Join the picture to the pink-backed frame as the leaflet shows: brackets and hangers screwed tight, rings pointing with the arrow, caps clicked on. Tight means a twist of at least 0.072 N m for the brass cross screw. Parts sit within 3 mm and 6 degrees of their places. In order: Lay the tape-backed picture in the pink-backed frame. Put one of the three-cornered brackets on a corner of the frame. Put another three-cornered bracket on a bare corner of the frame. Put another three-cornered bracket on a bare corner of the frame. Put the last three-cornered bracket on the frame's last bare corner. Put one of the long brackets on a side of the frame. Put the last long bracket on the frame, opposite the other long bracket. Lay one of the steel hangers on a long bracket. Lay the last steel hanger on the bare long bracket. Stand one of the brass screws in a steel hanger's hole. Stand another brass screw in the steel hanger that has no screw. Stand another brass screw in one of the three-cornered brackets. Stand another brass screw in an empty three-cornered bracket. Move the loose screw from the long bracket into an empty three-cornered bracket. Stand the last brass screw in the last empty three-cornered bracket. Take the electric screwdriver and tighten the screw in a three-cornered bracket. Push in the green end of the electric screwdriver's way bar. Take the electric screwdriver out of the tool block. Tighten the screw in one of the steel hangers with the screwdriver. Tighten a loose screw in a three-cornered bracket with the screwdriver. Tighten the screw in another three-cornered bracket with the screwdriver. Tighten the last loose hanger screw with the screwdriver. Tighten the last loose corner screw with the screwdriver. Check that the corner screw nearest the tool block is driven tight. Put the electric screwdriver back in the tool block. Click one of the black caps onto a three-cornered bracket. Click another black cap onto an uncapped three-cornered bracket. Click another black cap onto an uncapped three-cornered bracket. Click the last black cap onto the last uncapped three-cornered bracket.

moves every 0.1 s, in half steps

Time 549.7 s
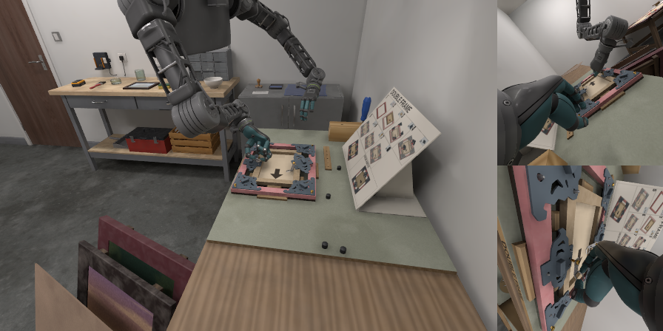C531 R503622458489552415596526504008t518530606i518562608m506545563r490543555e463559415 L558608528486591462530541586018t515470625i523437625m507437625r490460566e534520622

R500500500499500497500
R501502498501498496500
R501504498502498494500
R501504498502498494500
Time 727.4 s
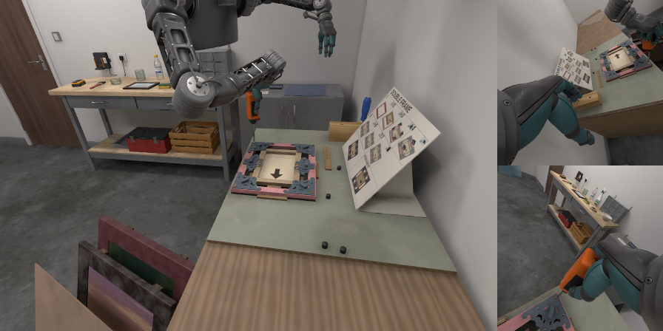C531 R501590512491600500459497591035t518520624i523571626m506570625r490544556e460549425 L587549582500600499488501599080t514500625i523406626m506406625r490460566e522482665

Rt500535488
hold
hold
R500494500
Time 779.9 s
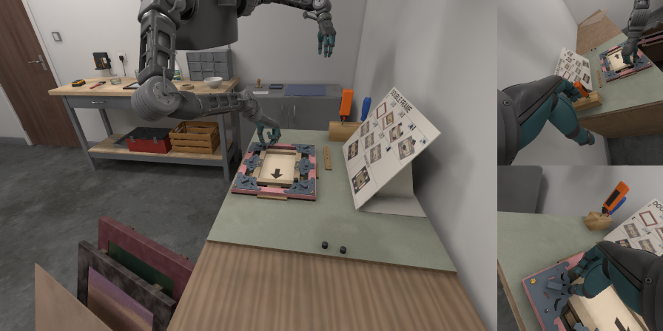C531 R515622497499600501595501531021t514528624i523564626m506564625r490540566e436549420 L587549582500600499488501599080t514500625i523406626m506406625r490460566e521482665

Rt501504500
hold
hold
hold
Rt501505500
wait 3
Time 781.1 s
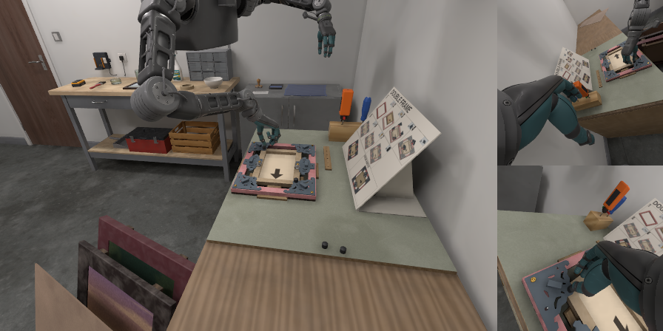C531 R514621496499600500595501531016t516533624i523564626m506564625r490540566e436549420 L587549582500600499488501599080t514500625i523406626m506406625r490460566e521482665

R498488499499500497500t500497501
R500494500t499496501 L500500500
hold
Rt500499500
R501500496t500496500i500503500m500503501
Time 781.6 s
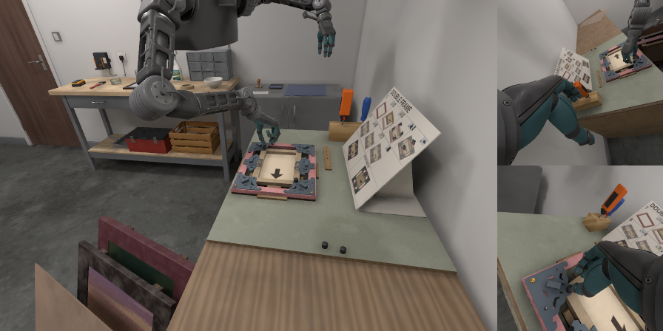C531 R514620496500600499595500531019t515530625i523564626m506564625r490540566e435549420 L587549582500600499488501599080t514500625i523406626m506406625r490460566e521482665

R508494474500504500500
R515486445500508500500
R523484419500516500500m500501500
R527486403500524500500
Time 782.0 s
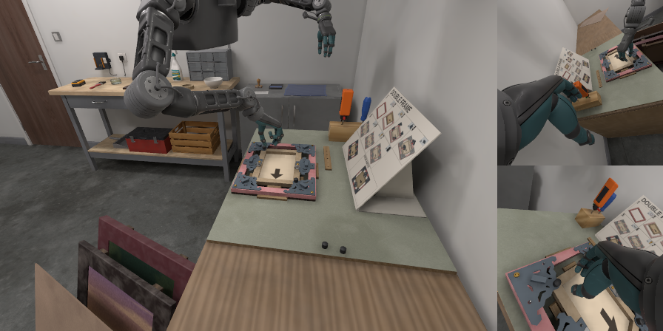C531 R517618486500600499597500525026t515526625i523567626m506567626r490540566e433544416 L587549582500600499488501599080t514500625i523406626m506406625r490460566e521482665

R529490394500528500500
R530494392500530500500e486464474
R530496392500532500500
R530498392500532500500
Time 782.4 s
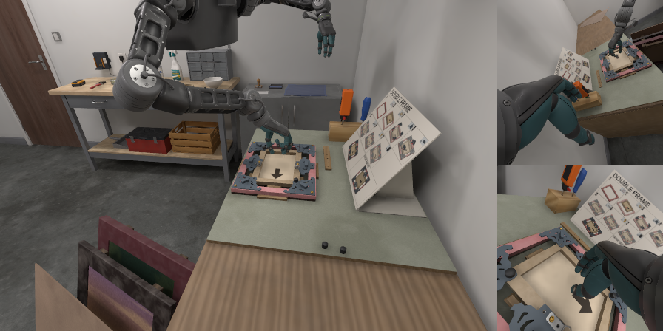C531 R523616464499600500600501504026t515526625i523567626m506567625r490540566e430537411 L587549582500600499488501599080t514500625i523406626m506406625r490460566e521482665

R530498392500532500500
R530498392500532500500
R530500392500532500500
R530502392500532500500
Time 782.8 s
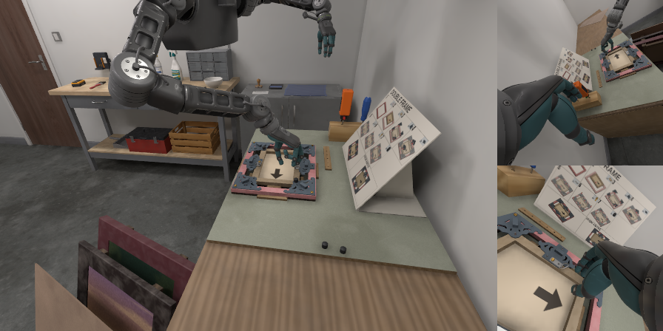C531 R529616441499600500598501481026t515526625i523567626m506567625r490540566e429533409 L587549582500600499488501599080t514500625i523406626m506406625r490460566e521482665

R530502392498532499500
R530500392498532499500e514490493
R530502392500532500500
R530504392500532500500
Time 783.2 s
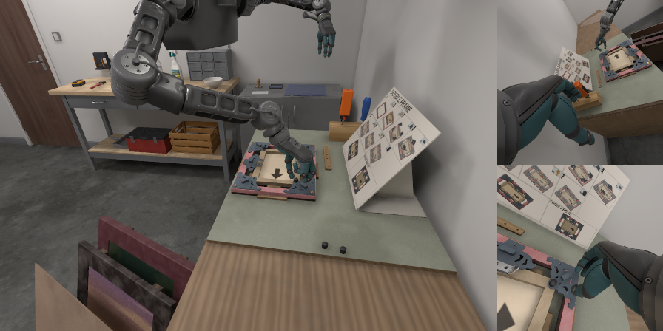C531 R535616419499600500591501459026t515526625i523567626m506567625r490540566e432532407 L587549582500600499488501599080t514500625i523406626m506406625r490460566e521482665

R529506394500532500500
R530504392498530499500
R530506392498530499500
R531508393500532500500
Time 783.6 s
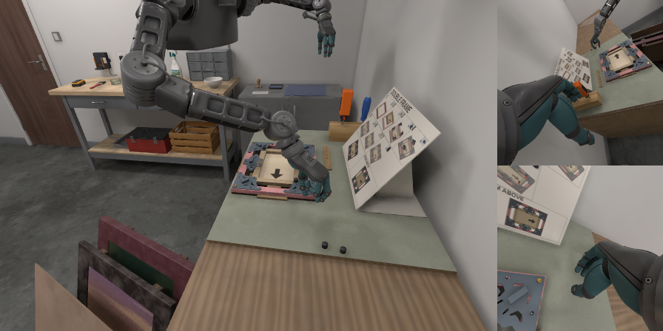C531 R541618396500600500580501440026t515526625i523567626m506567625r490540566e438533408 L587549582500600499488501599080t514500625i523406626m506406625r490460566e521482665

R529510394500532500500
R529510394498532499500
R528516395497530501500
R530522399499528502500
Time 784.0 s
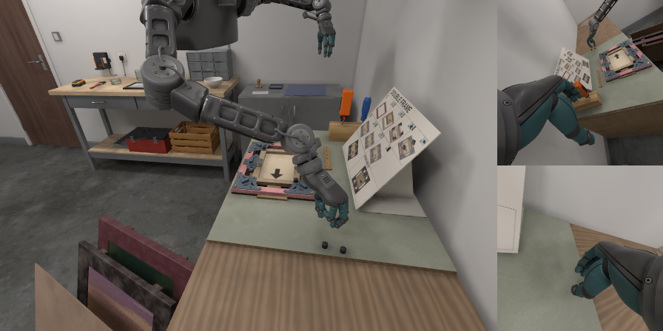C531 R547620374499600501564501423026t515526625i523567626m506567625r490540566e449536411 L586549582500600499488501599080t514500625i523406626m506406625r490460566e521482665

R526526416500522500500
R518528435498516499500
R508520464
hold
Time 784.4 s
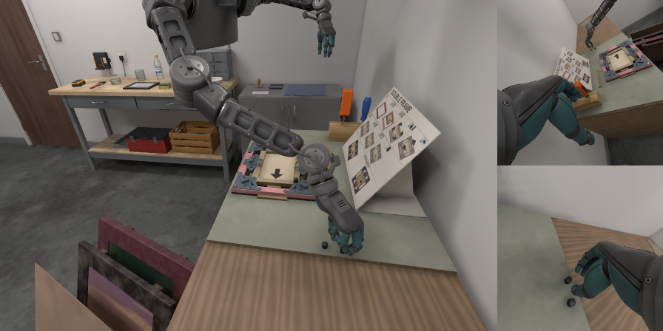C531 R551625360500600501555501416026t515526625i523567626m506567625r490540566e463538416 L587549582500600499488501599080t514500625i523406626m506406625r490460566e521482665

hold
hold
hold
R507508504
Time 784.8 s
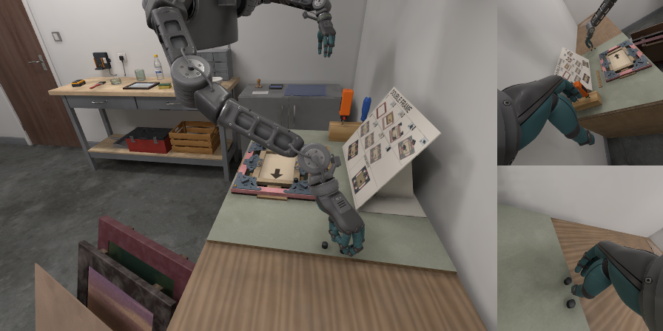C531 R551625360500600500555501416026t515526625i523567626m506567625r490540566e463538416 L587549582500600499488501599080t514500625i523406626m506406625r490460566e521482665

R512514508
R515522510
R509524504
R503524502
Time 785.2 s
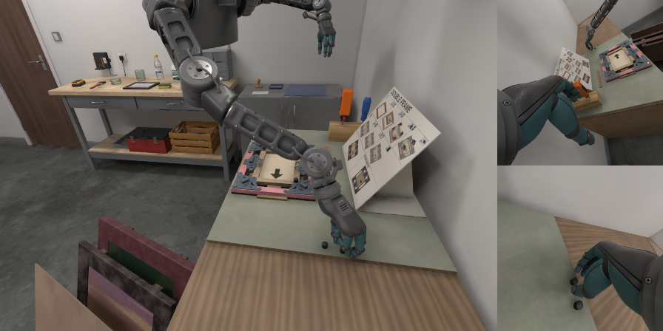C531 R554629362500600500555501416026t515526625i523567626m506567625r490540566e468539420 L587549582500600499488501599080t514500625i523406626m506406625r490460566e521482665

R502518501
R500510500
hold
hold
hold
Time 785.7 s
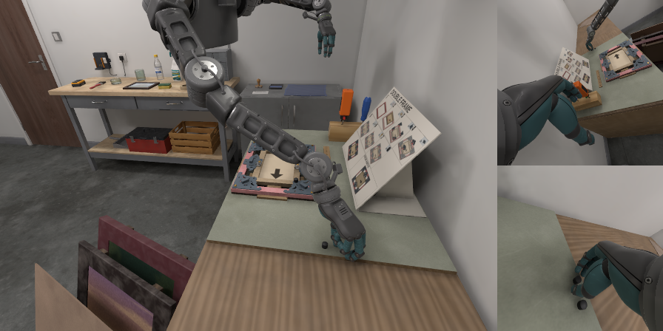C531 R554632362500600500555500416026t515526625i523567626m506567625r490540566e471540421 L587549582500600499488501599080t514500625i523406626m506406625r490460566e521482665

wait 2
Rt500506500i500494500m500495500
hold
Rt500506500i500494500m500494500
Rt500506500i500494500m500494500
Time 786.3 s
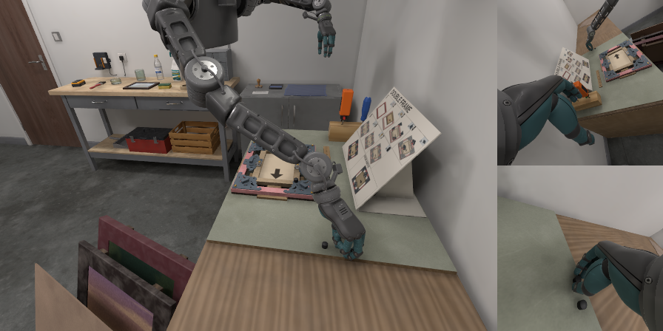C531 R554631362500600500555500416014t515532625i524561626m506561626r490540566e470540421 L587549582500600499488501599080t514500625i523406626m506406625r490460566e521482665

Rt500505500i500494500m500494500
Rt500506500i500494500m500494500
Rt500501499i500499499
Rt501507498i499497499m500498499
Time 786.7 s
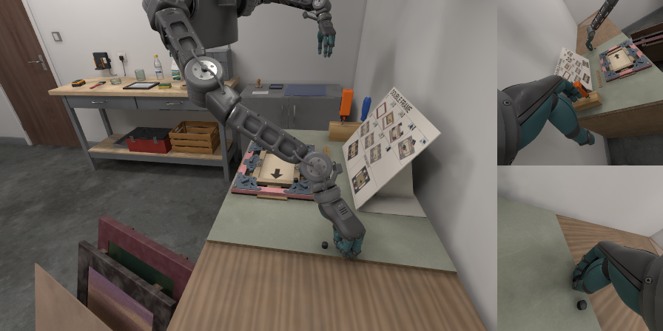C531 R554631362500600500555500416008t515533625i524558626m507556626r490540566e470540421 L587549582500600499488501599080t514500625i523406626m506406625r490460566e521482665

Rt501511496i499495498m500497498r500500498
Rt501510497m500498498r500500497
Rt500507498i499495498r500500497
Rr500500497
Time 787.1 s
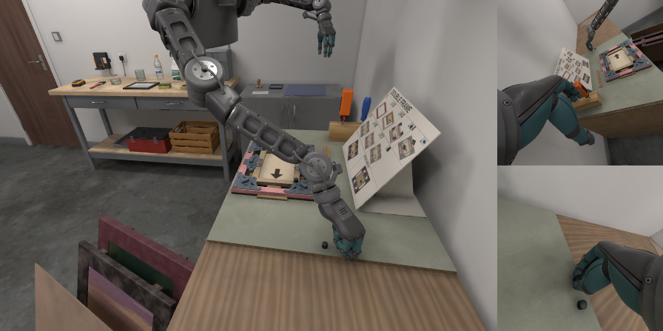C531 R554631362500600500555500416007t515535624i524557626m507557625r490540563e470540421 L587549582500600499488501599080t514500625i523406626m506406625r490460566e521482665

Rt501507498r500500497
hold
Rr500501498
R499492502
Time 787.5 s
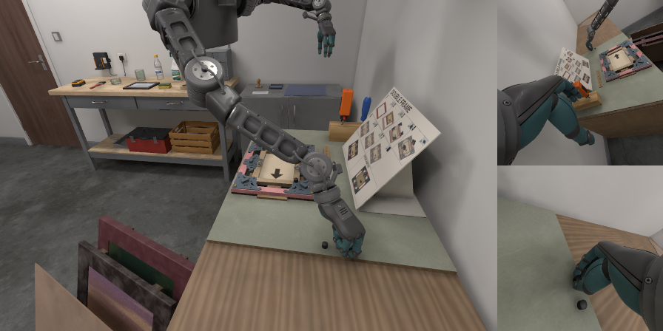C531 R554631362500600500555500416007t515535625i524557626m507557625r490541559e470540421 L587549582500600499488501599080t514500625i523406626m506406625r490460566e521482665

R496478507t501508498r500501498
R484466520r500501498e443488463
R470458540500496500500
R457458560500494500500t502509497m499497498r500501499
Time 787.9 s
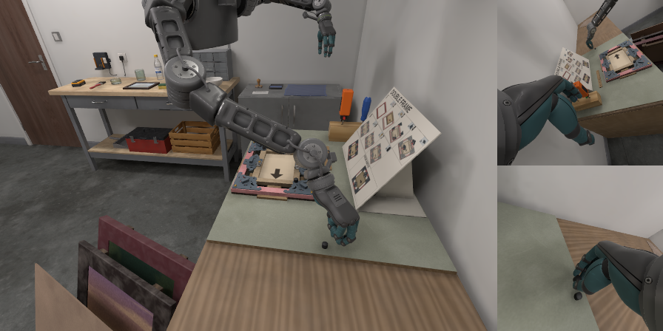C531 R550624368500600500556500417007t515535625i524557626m507557625r490542557e460538415 L587549582500600499488501599080t514500625i523406626m506406625r490460566e521482665

R446464577500492500500t502510497i499494498m499496498
R438474588502492501500r500501499
R435482592502490501500m500497499
R435486592502490501500
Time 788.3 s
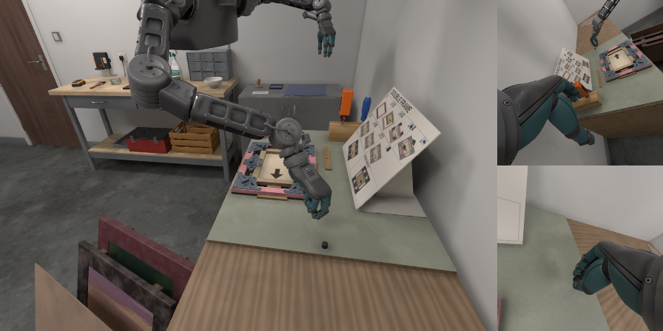C531 R537619385500600499561500421006t515536624i524558626m506556625r490543556e440535409 L587549582500600499488501599080t514500625i523406626m506406625r490460566e521482665

R434490593502490501500e434476487
R434494593502490501500
R434496593502490501500
R436498594502490501500
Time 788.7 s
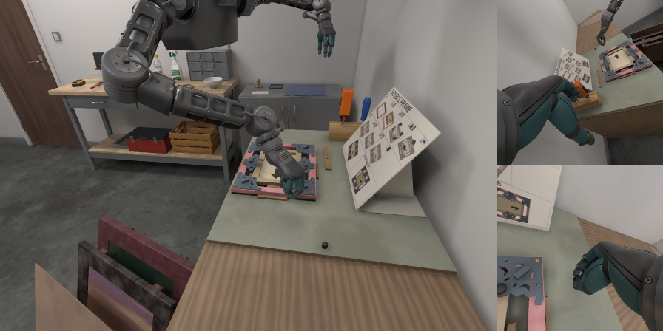C531 R523617405499600500566500425006t515536624i524558626m506556625r490543556e427531407 L587549582500600499488501599080t514500625i523406626m506406625r490460566e521482665

R436500594500492500500
R434502593500492500500
R434504593502490501500
R437508590502490501500e473492504
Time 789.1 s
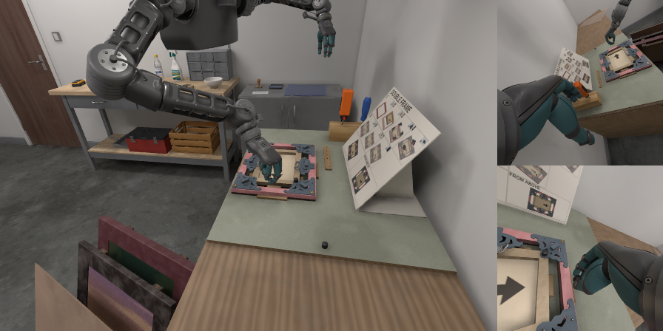C531 R510617424499600500571500430006t515536624i524558626m506556625r490543556e418528408 L586549582500600499488501599080t514500625i523406626m506406625r490460566e521482665

R439514587502492501500e479498505
R446520577500494500500
R460524560500494500500
R474520538
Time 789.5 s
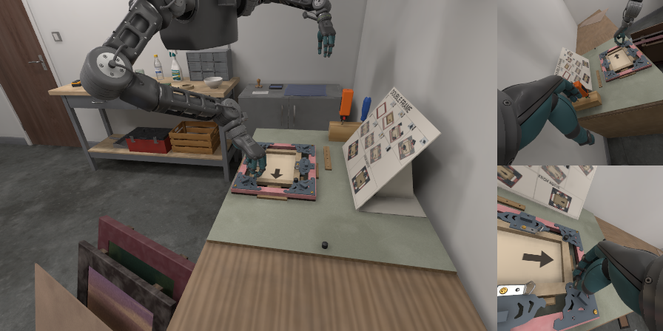C531 R500621439500600500574500433006t515536624i524558626m506556625r490543556e414530410 L586549582500600499488501599080t514500625i523406626m506406625r490460566e521482665

R490510515
hold
hold
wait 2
R500502500
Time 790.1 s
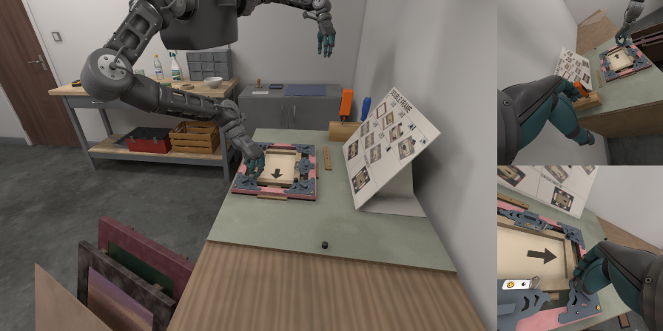C531 R499622440499600500574501433006t515536624i524558626m506556625r490543556e414531411 L587549582500600499488501599080t514500625i523406626m506406625r490460566e521482665

R498504499
R497506501
R497508501i498493497m500498499r500500499
R499510502
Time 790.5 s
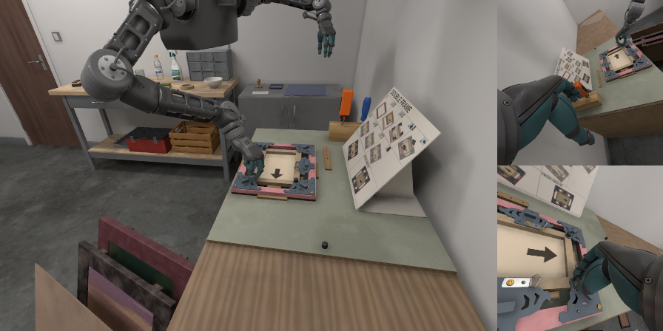C531 R499624440499600500574501433006t515536624i524558625m506556625r490543556e414531411 L587549582500600499488501599080t514500625i523406626m506406625r490460566e521482665

R500510500
R500508500
R500508500
hold
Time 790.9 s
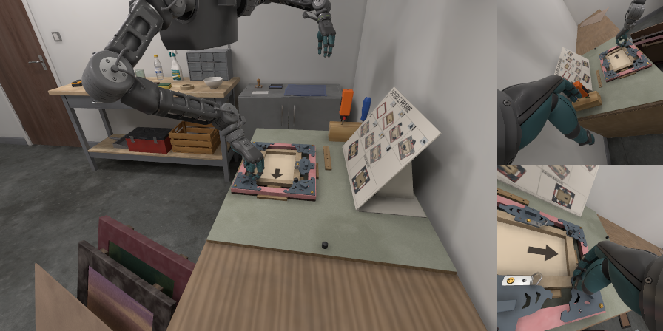C531 R498625440499600500574501433006t515536624i524557625m506556625r490543555e414532411 L587549582500600499488501599080t514500625i523406626m506406625r490460566e521482665

hold
hold
R501500498
hold
R500500500
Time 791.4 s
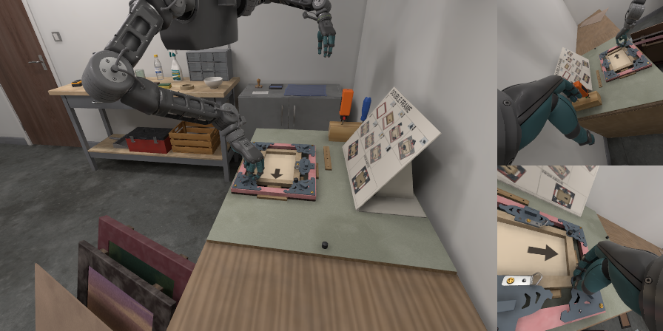C531 R498625440499600500574501433006t515536624i524557625m506556625r490543555e414532411 L587549582500600499488501599080t514500625i523406626m506406625r490460566e521482665

hold
hold
Rt501506499i499496499m500499500
Rt500501500i500499500m500499500
Rt500498500i500502500m500502500
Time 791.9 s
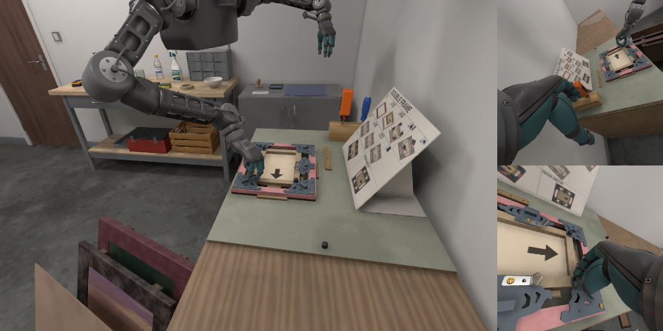C531 R498625440499600500574501433007t515535625i524558626m506556625r490543555e414532411 L587549582500600499488501599080t514500625i523406626m506406625r490460566e521482665

Rt500496500i500504500m500504500
Rt500495500i500506500m500507500r500499502
Ri500505500m500506500r500499505
Rr500497506
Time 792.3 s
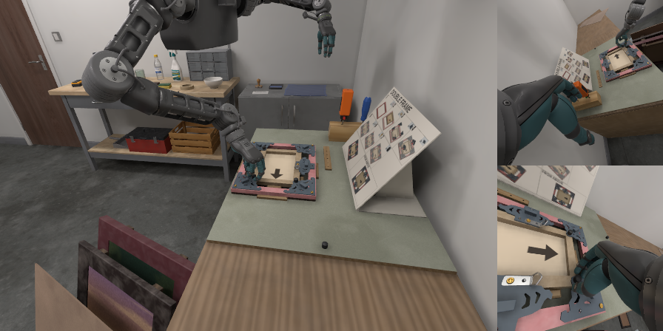C531 R498625440499600500574501433019t515530625i524564625m506563625r490542559e414532411 L587549582500600499488501599080t514500625i523406626m506406625r490460566e521482665

Rr500498506
Rr500499505
Rr500500504
R503498499
